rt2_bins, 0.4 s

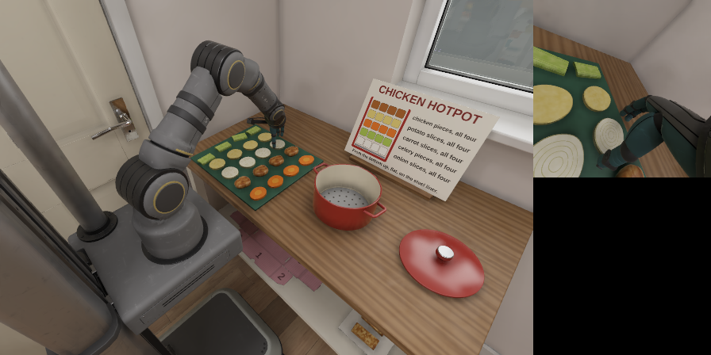R 578 184 38, 0 0 -100, 87 50 0, 69, tips 13 -1 105, 18 80 106, 3 80 105. Base. Camera -33 -431 625, 49 56 -67, 72 -69 -4

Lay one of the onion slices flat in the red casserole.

0 128 128 121 128 128 128 38 128 128 128 128 128 128 128 128 128 128 128 128
